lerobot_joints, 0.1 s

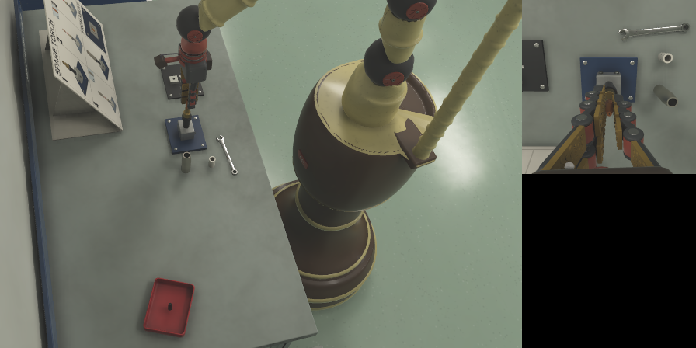R joints 20 5 32 99 0 44 167, 506 -169 159, -1 1 -100, 12 99 1, 8. Torso joints 251. Base. Camera 932 759 1432, -33 -43 -84, -90 42 14
{"j1.pos": 19.8, "j2.pos": 4.9, "j3.pos": 32.4, "j4.pos": 98.8, "j5.pos": 0.4, "j6.pos": 44.3, "j7.pos": 166.7, "grip.pos": 6, "t1.pos": 250.9, "forward.pos": 0.0, "left.pos": 0.0, "turn_left.pos": 0.0}

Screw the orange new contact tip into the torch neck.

{"j1.pos": 19.9, "j2.pos": 4.9, "j3.pos": 32.3, "j4.pos": 98.7, "j5.pos": 0.5, "j6.pos": 44.4, "j7.pos": 166.4, "grip.pos": 14, "t1.pos": 250.9, "forward.pos": 0.0, "left.pos": 0.0, "turn_left.pos": 0.0}
